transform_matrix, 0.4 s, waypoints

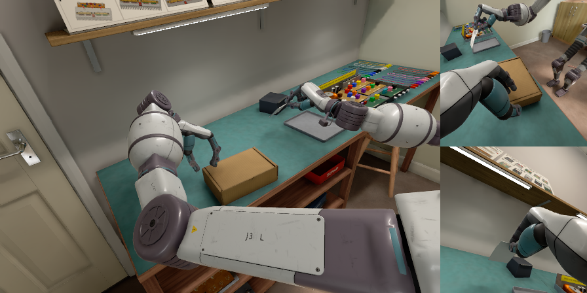R 782 -222 992, 84 8 -53, 54 -17 82, 0, tips 21 50 152, 25 65 154, 9 55 79. L 759 219 922, -37 14 -92, 14 99 9, 42, tips 21 -27 153, 30 -89 155, 6 -90 154. Base. Camera 159 499 1431, 72 -42 -56, -57 -82 -11
right matrix: 0.024 0.538 0.842 0.782 0.981 -0.173 0.083 -0.222 0.190 0.825 -0.533 0.992; gripper: 0.000; thumb: 0.021 0.050 0.152; index: 0.025 0.065 0.154; middle: 0.009 0.055 0.079
left matrix: -0.921 0.136 -0.366 0.759 0.092 0.987 0.135 0.219 0.379 0.091 -0.921 0.922; gripper: 0.042; thumb: 0.021 -0.027 0.153; index: 0.030 -0.089 0.155; middle: 0.006 -0.090 0.154
base: 0.000 0.000 0.000

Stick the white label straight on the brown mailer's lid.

right matrix: 0.080 0.527 0.846 0.734 0.978 -0.204 0.035 -0.144 0.191 0.825 -0.532 0.993; gripper: 0.001; thumb: 0.025 0.058 0.150; index: 0.026 0.058 0.152
left matrix: -0.924 0.128 -0.360 0.759 0.087 0.988 0.129 0.219 0.372 0.087 -0.924 0.922; gripper: 0.043; index: 0.030 -0.090 0.155
